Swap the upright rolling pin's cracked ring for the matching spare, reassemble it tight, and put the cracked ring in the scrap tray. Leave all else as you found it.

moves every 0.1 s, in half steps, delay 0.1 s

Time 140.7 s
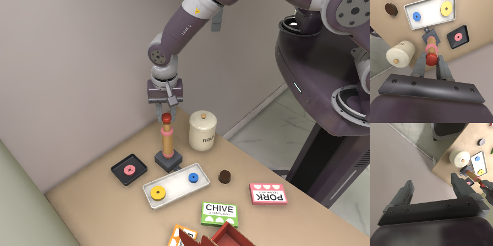C546 R527598460501600500506500400094e578494452 L489640390500600500400500501029e535532375

L503500498500610500500
L504500499500610500500
L502500499500608500500
L502500499500608500500
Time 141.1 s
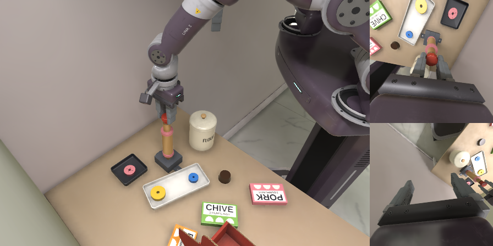C546 R527598460501600500506500400094e578494452 L489640390500600500430500572029e535532375

L502500499500604500500
L502500499500586500500
L502500499500564500500
L502500499500536500500
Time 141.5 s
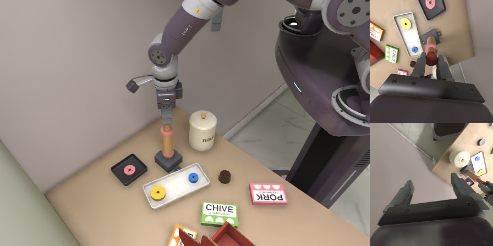C546 R527598460501600500506500400094e578494452 L489640390500600500488500599029e535532375

hold
hold
hold
L503500501500496500512
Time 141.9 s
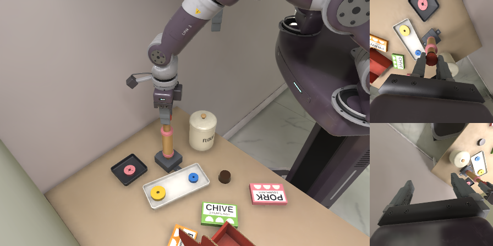C546 R527598460501600500506500400094e578494452 L489640390500600500510500599029e535532375

L503500501500490500500
L502500499500472500500
L502498499500450500500
L502498499500420500500
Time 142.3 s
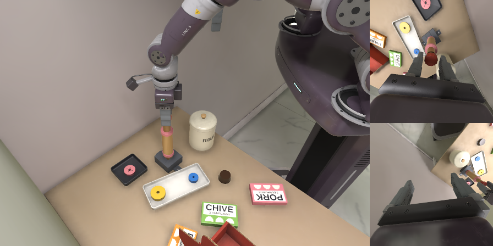C546 R527598460501600500506500400094e578494452 L489641390500600500497500600041e535533375

L502498499500398500500
L502498499501388502500
L502498499501386502500
L502496499500384500500
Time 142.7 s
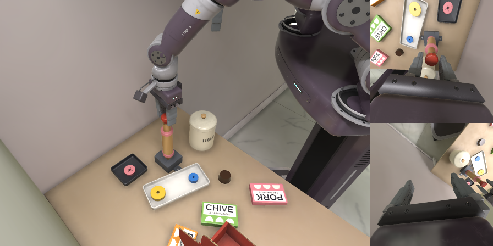C546 R527598460501600500506500400094e578494452 L489641390500600500431500572041e535533375

L502498499500384500500
L502498499500384500500
L502498499500386500500
L502498499500384500500
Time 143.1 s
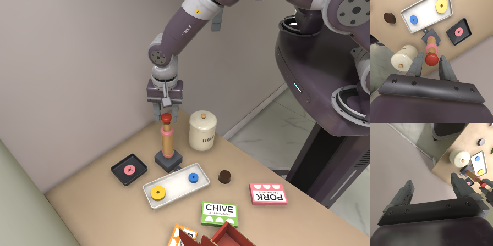C546 R527598460501600500506500400094e578494452 L489640390500600500400500497041e535533375

L502498499500384500500
L502498499501386502500
L502498499501386502500
L502498499500384500500
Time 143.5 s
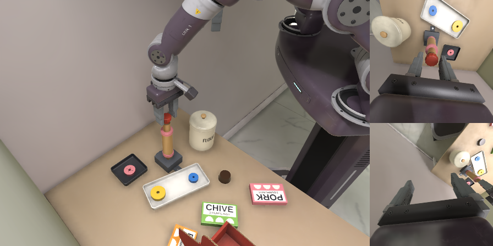C546 R527598460501600500506500400094e578494452 L489640390500600500434500425041e535533375

L502498499502384499500
L502500499500386500500
L502500499501384502500
L503498501501384502500
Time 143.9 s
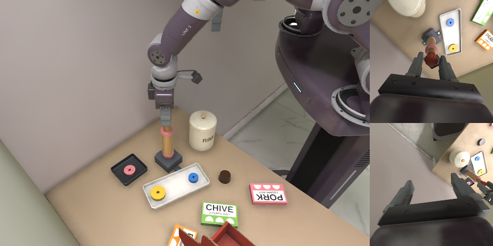C546 R527598460501600500506500400094e578494452 L489641390500600500512500401041e535533375

L503496498501384502500
L502498499500384500500
L502500499500384500500
L502498499500386500500
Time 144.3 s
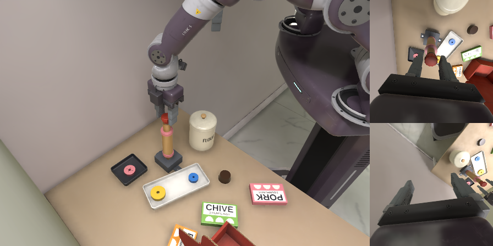C546 R527598460501600500506500400094e578494452 L489640390500600500582500443041e535533375

Re498502501 L502498499501384502500e496494501
L502498499501384502500
L502498499501384502500
L502498499500386500500
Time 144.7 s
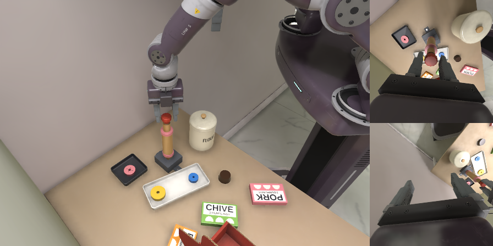C546 R527598460501600500506500400094e578494452 L489640390500600500599500512041e535532375

L502498499500388500500
L503498501501406502500
L502498499501432502481
L502498499500468500500
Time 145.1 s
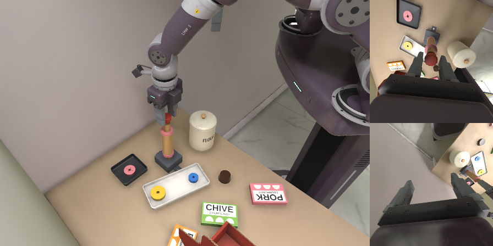C546 R527598460501600500506500400094e578494452 L489640390500600500563500578041e535532375

L502500499500496500500
L502500499500526500500
L503500498500550500500
L502500499500580500492
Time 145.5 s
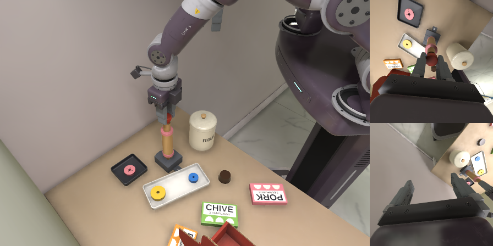C546 R527598460501600500506500400094e578494452 L489640390500600500561500579029e535532375

L503500501500602500500
L503500501500612500500
L502500499500614500500
L502500499500616500500
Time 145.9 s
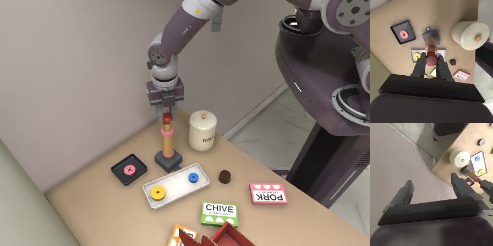C546 R527598460501600500506500400094e578494452 L489640390500600500598500519029e535532375

L502500499500616500500
L502498499500616500500
L502498499500616500500
L502498499500614500500
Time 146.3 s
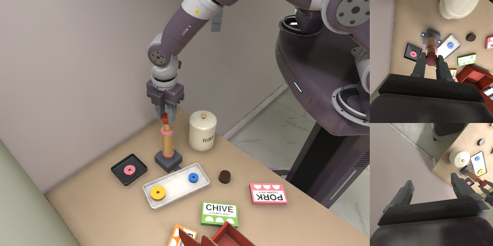C546 R527598460501600500506500400094e578494452 L489640390500600500580500440029e535532375

L502498499500614500500
L502498499500616500500
L503498501500616500500
L503498501500616500500
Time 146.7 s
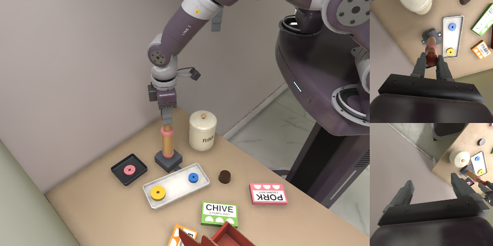C546 R527598460501600500506500400094e578494452 L489640390500600500509500400029e535532375

L502498499500616500500
L502498499500616500500
L502498499500616500500
L503498501500616500500
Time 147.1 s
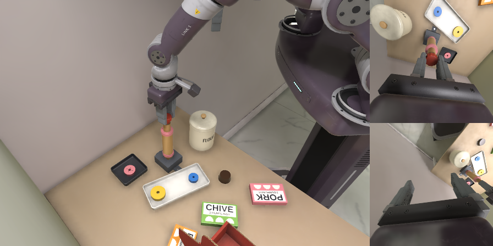C546 R527598460501600500506500400094e578494452 L489640390500600500432500426029e535532375

L502498499500616500500
L502498499500614500500
L502498499500616500500
L504498499500616500500
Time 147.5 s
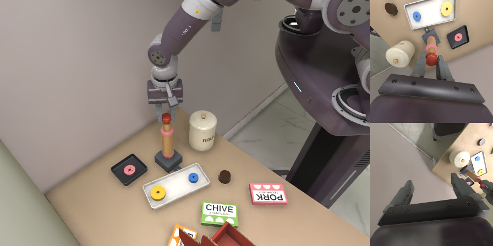C546 R527598460501600500506500400094e578494452 L489641390500600500401500490029e535533375

L502498499500614500500
L502498499500616500500
L502498499500616500500
L504498499500616500500
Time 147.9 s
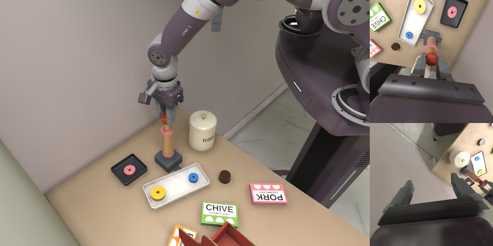C546 R527598460501600500506500400094e578494452 L489641390500600500433500574029e535533375

L502498499500610500500
L502498499500592500500
L502498499500568500500
L502498499500538500500
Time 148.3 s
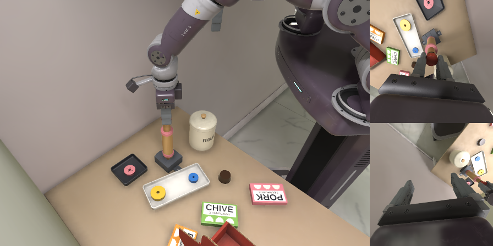C546 R527598460501600500506500400094e578494452 L489641390500600500493500600029e535533375

hold
hold
hold
L503498501500496500512
L503498501500490500500
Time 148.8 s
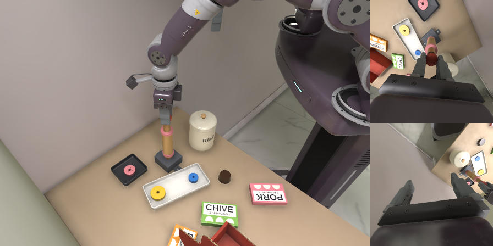C546 R527598460501600500506500400094e578494452 L489641390500600500510500600029e535533375

L502498499500472500500
L502498499500450500500
L503498498500422500500
L503498498500398500500
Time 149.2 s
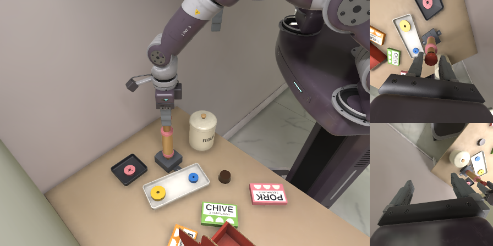C546 R527598460501600500506500400094e578494452 L489641390500600500490500599041e535533375

L502498499500386500500
L502498499500384500500
L502498499500386500500
L502498499500386500500
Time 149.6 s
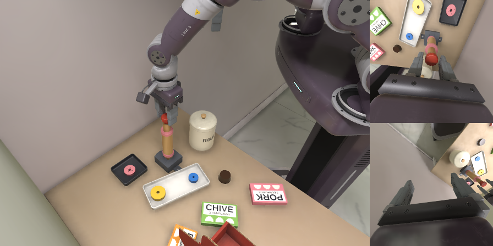C546 R527598460501600500506500400094e578494452 L489641390500600500423500564041e535533375

L502498499500384500500
L502498499500384500500
L502498499498384501500
L502498499500384500500
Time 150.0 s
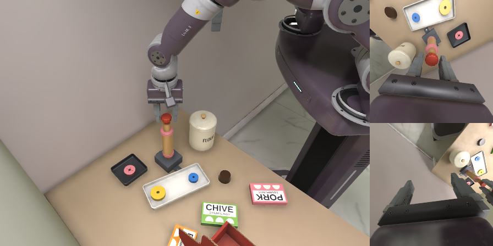C546 R527598460501600500506500400094e578494452 L489640390500600500400500497041e535533375

L503498501501384502500
L502500499500384500500
L502500499500384500500
L502498499500386500500
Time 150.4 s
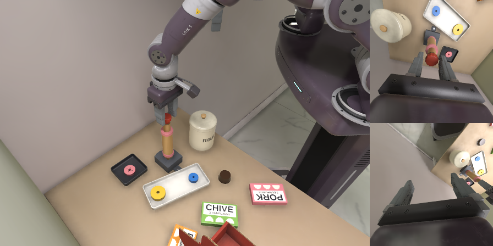C546 R527598460501600500506500400094e578494452 L489640390500600500444500417041e535533375

L502498499501386502500
L502498499501386502500
L503498498500384500500
L503498498500384500500
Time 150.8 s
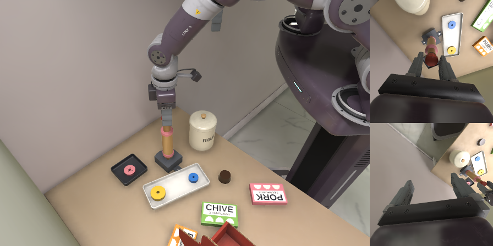C546 R527598460501600500506500400094e578494452 L489641390500600500523500403041e535533375

L502500499501384502500
Re498502501 L503498501501384502500e494496502
L503498501502386499500
L502498499500386500500
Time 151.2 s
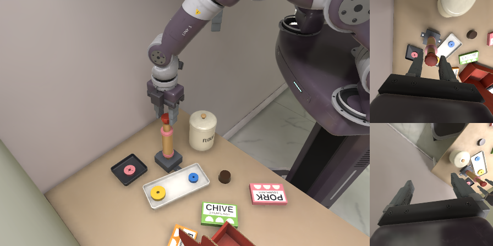C546 R527598460501600500506500400094e578494452 L489641390500600500582500443041e535532375

L502500499501384502500
L502498499501384502500
L502498499500384500500
L502498499500388500500
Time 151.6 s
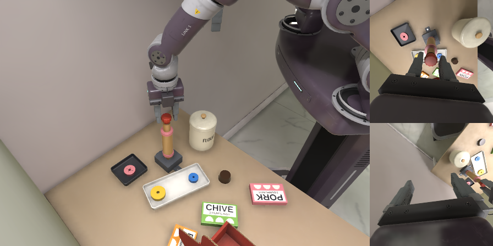C546 R527598460501600500506500400094e578494452 L489641390500600500597500522041e535532375

L502498499500408500500
L502498499501434502482
L502498499501468502500
L502498499500496500500
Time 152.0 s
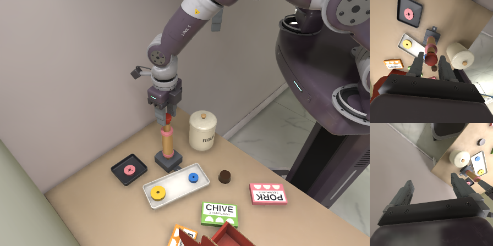C546 R527598460501600500506500400094e578494452 L489641390500600500558500582040e535532375

L502498499500524500500
L502498499500550500492
L502498499498580501500
L502498499498602501500
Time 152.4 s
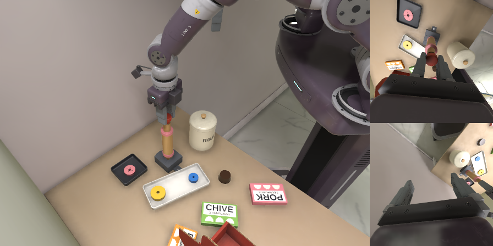C546 R527598460501600500506500400094e578494452 L489641390500600500565500576029e535532375

L502498499500614500500
L502498499500616500500
L502498499500614500500
L502498499500614500500
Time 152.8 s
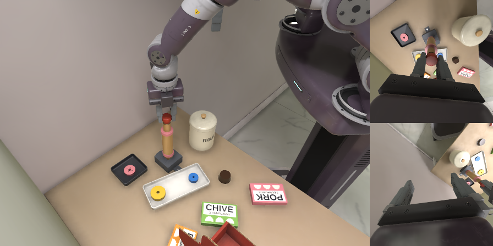C546 R527598460501600500506500400094e578494452 L489641390500600500598500519029e535532375

L502498499500616500500
L503498501500616500500
L503498501500616500500
L502498499500616500500
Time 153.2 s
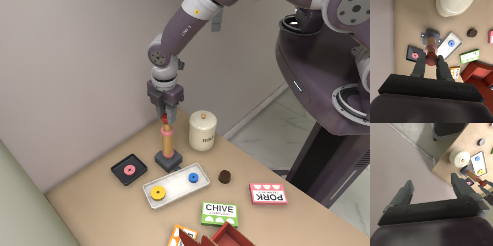C546 R527598460501600500506500400094e578494452 L489641390500600500573500432029e535532375

L502498499500616500500
L502498499500614500500
L502498499500616500500
L502498499500616500500
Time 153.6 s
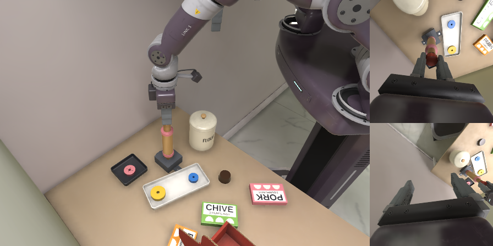C546 R527598460501600500506500400094e578494452 L489641390500600500500500400029e535532375

L502498499500614500500
L503498501500614500500
L503498501500616500500
L502498499500616500500
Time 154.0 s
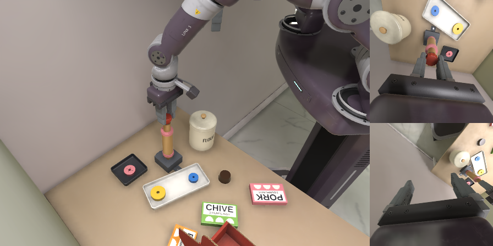C546 R527598460501600500506500400094e578494452 L489641390500600500426500433029e535532375

L502498499499616498500
L502498499499614498500
L504498499500616500500
L503498498500616500500
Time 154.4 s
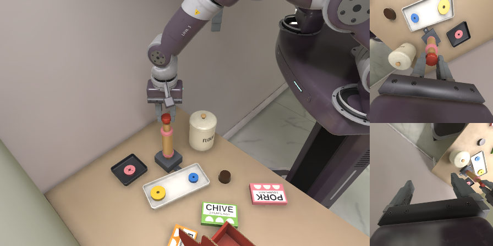C546 R527598460501600500506500400094e578494452 L489641390500600500400500500029e535533375

L503498498500616500500
L502498499499616498500
L502498499499616498500
L502498499500610500500
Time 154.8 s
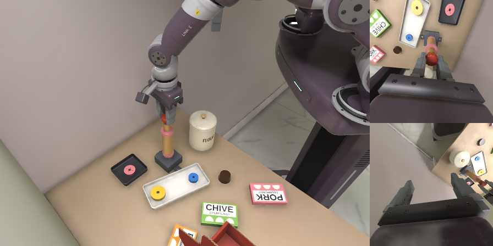C546 R527598460501600500506500400094e578494452 L489641390500600500441500581029e535533375

L503498498500592500500
L504498499498568501500
L503498501500538500500
L502498499
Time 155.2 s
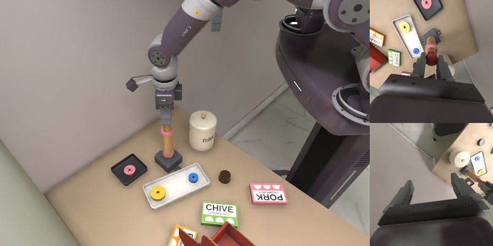C546 R527598460501600500506500400094e578494452 L489641390500600500503500600029e535533375

L502498499500502500500
hold
hold
L502498499500496500512
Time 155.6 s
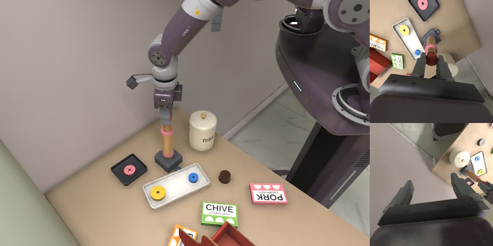C546 R527598460501600500506500400094e578494452 L489641390500600500509500600029e535533375

L502498499500490500500
L502498499500472500500
L502498499500450500500
L502498499500422500500
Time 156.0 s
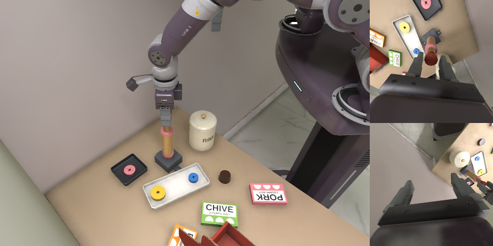C546 R527598460501600500506500400094e578494452 L489641390500600500495500600041e535533375

L502498499500400500500
L502498499500388500500
L502498499500384500500
L502498499500384500500
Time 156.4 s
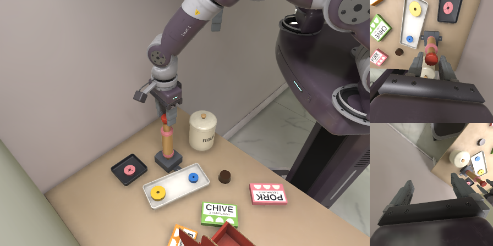C546 R527598460501600500506500400094e578494452 L489641390500600500438500579041e535533375

L502498499500384500500
L502500499500384500500
L503500498500384500500
L503498498500386500500
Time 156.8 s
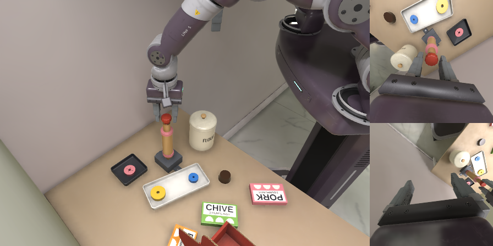C546 R527598460501600500506500400094e578494452 L489641390500600500400500496041e535533375

L502498499500386500500
L503498501500384500500
L503498501500384500500
L502498499501386502500
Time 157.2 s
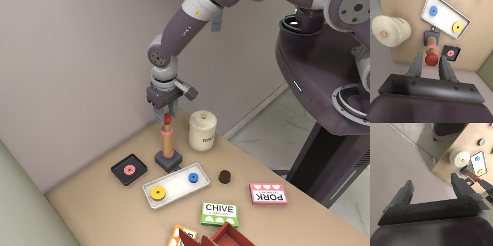C546 R527598460501600500506500400094e578494452 L489641390500600500436500423041e535533375

L502498499501386502500
L502498499500384500500
L502498499500384500500
L502498499500384500500
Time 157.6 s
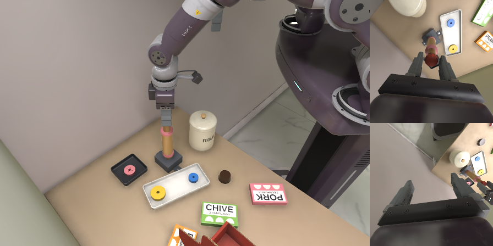C546 R527598460501600500506500400094e578494452 L489641390500600500513500401041e535533375

L502498499500384500500
L502498499501386502500
L502498499501386502500
L502498499500386500500
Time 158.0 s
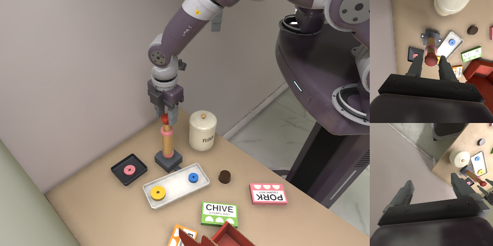C546 R527598460501600500506500400094e578494452 L489641390500600500582500443041e535533375

L502498499500384500500
L502498499501384502500
L502498499501384502500
L502500499500384500500
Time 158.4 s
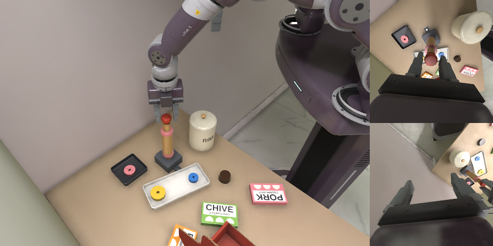C546 R527598460501600500506500400094e578494452 L489641390500600500597500523041e535533375

L502500499500388500500
L502498499500408500500
L502498499501434502481
L503498501501466502500
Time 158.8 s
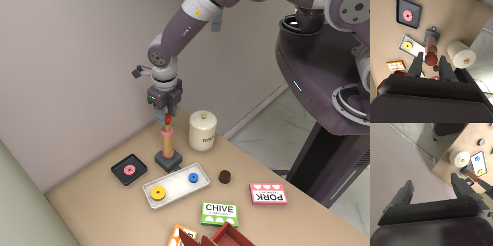C546 R527598460501600500506500400094e578494452 L489641390500600500558500582041e535533375

L504498499500496500500
L502498499500526500500
L502498499500550500492
L502498499500578500500
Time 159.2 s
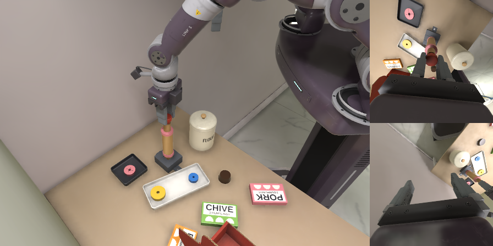C546 R527598460501600500506500400094e578494452 L489641390500600500560500580029e535533375

L502498499500598500500
L502498499500608500500
L502498499500610500500
L502498499500610500500
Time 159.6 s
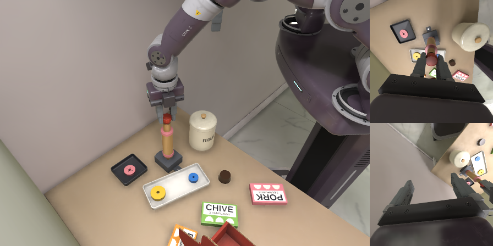C546 R527598460501600500506500400094e578494452 L489641390500600500595500532029e535533375

L502498499500610500500
L502498499500610500500
L504498499500610500500
L504498499500610500500
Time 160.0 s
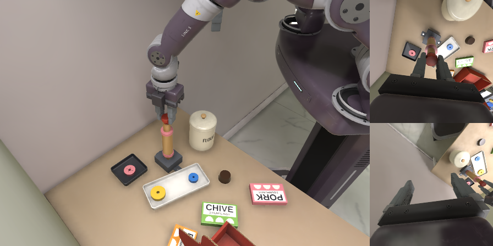C546 R527598460501600500506500400094e578494452 L489641390500600500584500446029e535533375

L502498499500610500500
L502498499500610500500
L502498499500610500500
L503498501500610500500
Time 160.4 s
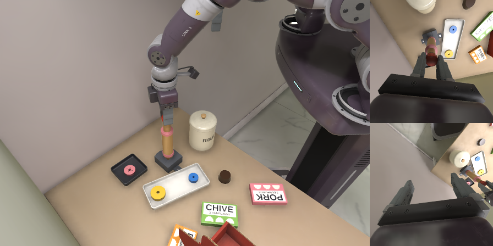C546 R527598460501600500506500400094e578494452 L489641390500600500520500402029e535533375

L502498499500610500500
L502498499500610500500
L502498499500610500500
L503498501500610500500
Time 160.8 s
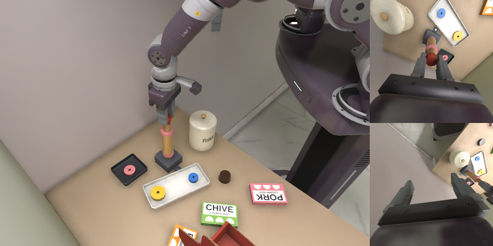C546 R527598460501600500506500400094e578494452 L489641390500600500445500417029e535533375

L503498501500612500500
L503498501500612500500
L502498499500610500500
L502498499500610500500
